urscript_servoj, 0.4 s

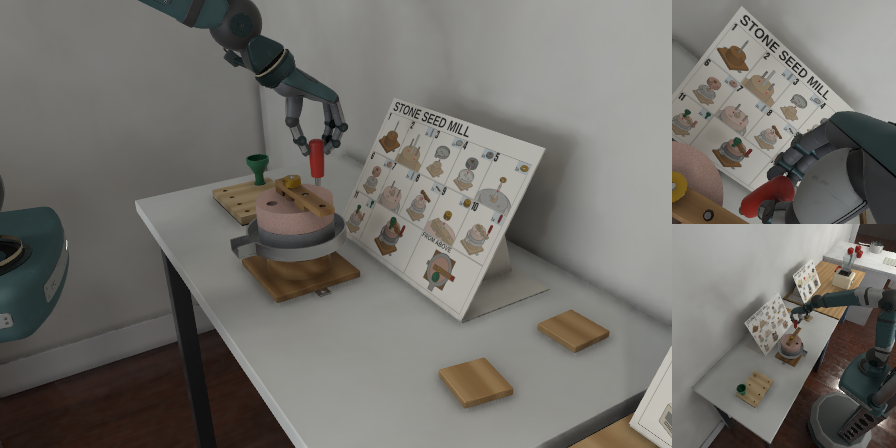R joints -8 7 114 22 0, 570 84 264, 0 0 -100, 99 13 0, 17, tips 15 31 124, 24 63 125, 6 64 125. Torso joints 659. Base. Camera 365 -887 579, 21 88 -42, 97 -25 -5
servoj([-0.1332, 0.1291, 1.9880, 0.3777, 0.0073])
rq_move(210)
set_thumb([0.015, 0.031, 0.124])
set_index([0.024, 0.063, 0.125])
set_middle([0.006, 0.064, 0.125])
set_torso([0.659])
set_base([0.000, 0.000, 0.0000])

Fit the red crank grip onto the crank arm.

servoj([-0.0553, 0.1178, 2.0397, 0.3397, -0.0015])
rq_move(249)
set_thumb([0.017, 0.046, 0.119])
set_index([0.022, 0.055, 0.123])
set_middle([0.006, 0.056, 0.122])
set_base([0.000, 0.000, 0.0003])
